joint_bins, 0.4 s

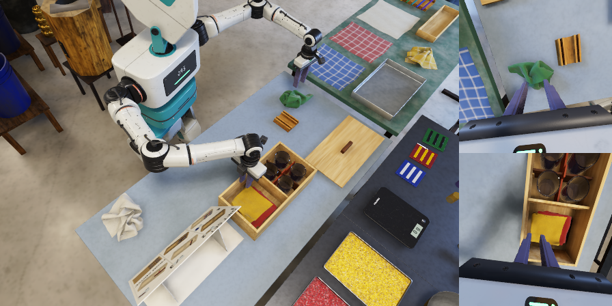R joints 100 28 -100 74 -80 88 -31, 554 -167 152, 0 0 -100, 97 -23 0, 23. L joints 109 63 -113 76 100 -85 -6, 497 474 136, 0 0 -100, -29 -96 0, 44. Torso joints 369. Base. Camera 758 -686 1211, -26 48 -84, 85 53 4

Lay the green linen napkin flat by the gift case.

128 128 128 128 128 128 128 45 116 122 129 104 130 136 153 88 128 128 128 128
